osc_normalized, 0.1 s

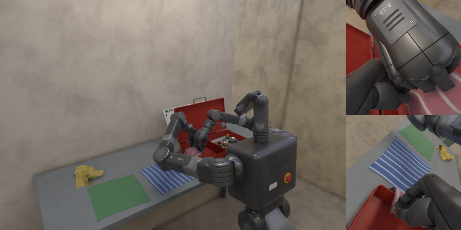R 445 -9 100, 0 -1 -100, -1 100 -1, 0, tips 15 38 126, 22 51 126, 5 52 127, -13 47 122, -28 49 110. L 532 -9 99, 0 0 -100, 0 100 0, 0, tips 14 -39 126, 19 -53 126, 4 -52 126, -12 -47 121, -28 -49 109. Base. Camera -528 829 782, 79 -51 -34, -55 -84 -1

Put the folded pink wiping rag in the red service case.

[-0.005, -0.058, -0.031, 0.000, 0.000, 0.000, 1.00, 0.000, 0.000, 0.000, 0.000, 0.000, 0.000, 0.000, 0.000, 0.000, 0.000, 0.000, 0.000, 0.000, 0.000, 0.000, -0.002, -0.060, -0.035, 0.000, 0.000, 0.000, 0.99, 0.000, 0.000, 0.000, 0.000, 0.000, 0.000, 0.000, 0.000, 0.000, 0.000, 0.000, 0.000, 0.000, 0.000, 0.000, 0.000, 0.000, 0.000]
